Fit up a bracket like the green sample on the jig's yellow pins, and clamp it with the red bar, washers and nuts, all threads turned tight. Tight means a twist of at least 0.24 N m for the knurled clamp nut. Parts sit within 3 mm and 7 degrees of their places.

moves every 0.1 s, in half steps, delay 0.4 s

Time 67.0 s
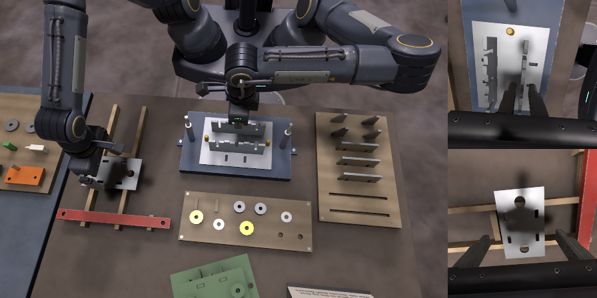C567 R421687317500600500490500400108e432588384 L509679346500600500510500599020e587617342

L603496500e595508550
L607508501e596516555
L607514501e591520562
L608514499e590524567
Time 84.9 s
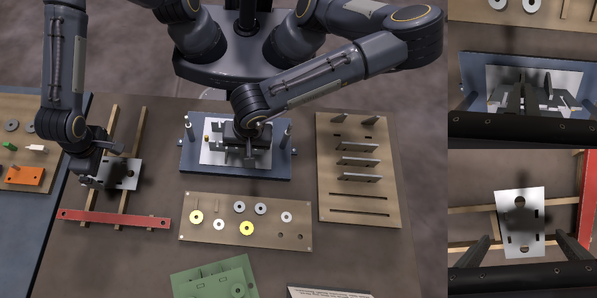C567 R421687317500600500490500400108e432588384 L512686325500600500401500511005e585607347

L503498503
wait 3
L501506503497498501500
L503514505
L503518505500498500500
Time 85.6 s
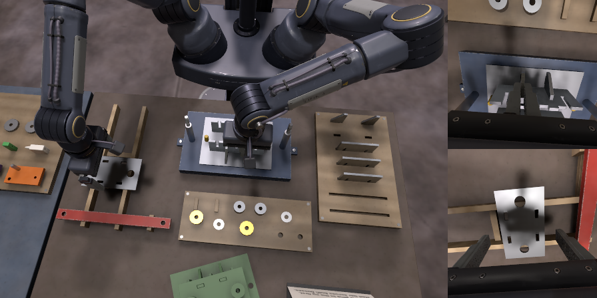C567 R421687317500600500490500400108e432588384 L513686325500600500401500511005e585607348

L503514505
L501512503
L501512503
hold
hold
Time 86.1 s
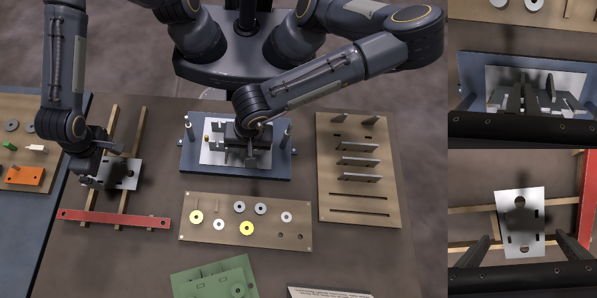C567 R421687317500600500490500400108e432588384 L513689325500600499400500510005e585607347

L502502501500500500511
hold
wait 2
L501502503
hold
